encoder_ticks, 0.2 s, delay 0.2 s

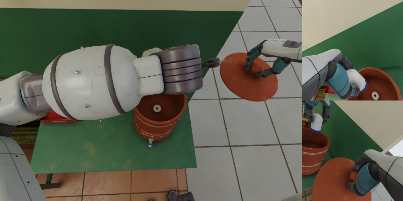R joints 58 106 -37 134 88 -41 16, 511 -392 428, 5 2 -100, 91 41 5, 18, tips 21 37 153, 29 77 154, 6 75 154. L joints 107 29 -77 130 56 -110 101, 565 -26 437, 0 -2 -100, -98 -18 0, 42, tips 22 -23 153, 31 -88 155, 6 -83 155. Torso joints 482. Camera 286 99 925, 39 -16 -91, -29 -95 4
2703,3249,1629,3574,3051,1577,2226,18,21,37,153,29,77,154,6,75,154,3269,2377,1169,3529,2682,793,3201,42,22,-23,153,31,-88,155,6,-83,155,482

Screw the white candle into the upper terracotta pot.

2704,3251,1629,3575,3055,1579,2225,4,23,52,148,30,67,151,7,72,153,3322,2315,1024,3511,2721,770,3446,27,25,-55,145,30,-67,149,6,-71,150,482
